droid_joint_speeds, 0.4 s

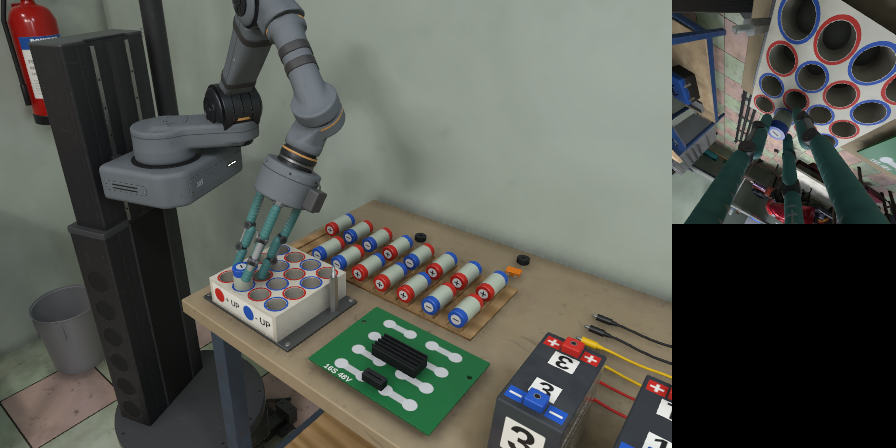R joints -32 66 31 110 -54 57 19, 396 -224 82, -30 -37 -88, 56 68 -48, 38. Torso joints 752. Base. Camera 816 -867 563, -33 82 -46, 93 37 0

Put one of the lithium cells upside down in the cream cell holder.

[0.54, 0.14, -0.26, 0.24, 1.38, -0.43, -1.49, 0.78, 0.000, 0.000, 0.000, 0.000]
